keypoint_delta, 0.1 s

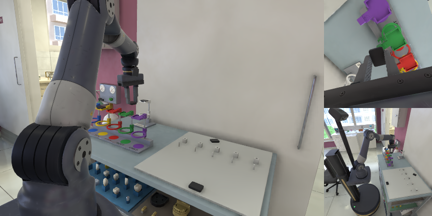R -131 185 868, 5 100 4, -76 6 -65, 29. Base. Camera 383, 1 24 97, 100 -4 0

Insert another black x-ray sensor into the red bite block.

R443494499472501487522498518
